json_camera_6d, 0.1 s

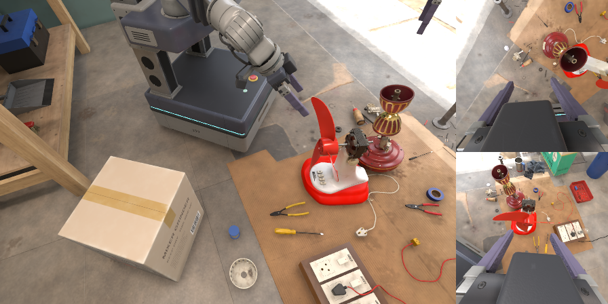R 191 -138 644, 66 43 61, 0 82 -57, 80. L 673 -446 854, 10 57 81, -44 76 -48, 80. Camera 1060, -10 -57 -81
{"right": {"position": [0.191, -0.138, 0.644], "rotation": [0.750, -0.378, -0.543, -0.003, 0.819, -0.573], "gripper": 0.080}, "left": {"position": [0.673, -0.446, 0.854], "rotation": [0.894, 0.306, -0.329, -0.437, 0.761, -0.480], "gripper": 0.080}}

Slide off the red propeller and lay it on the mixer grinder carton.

{"right": {"position": [0.206, -0.154, 0.641], "rotation": [0.704, -0.429, -0.566, 0.042, 0.821, -0.570], "gripper": 0.080}, "left": {"position": [0.673, -0.446, 0.854], "rotation": [0.894, 0.306, -0.329, -0.437, 0.761, -0.480], "gripper": 0.080}}
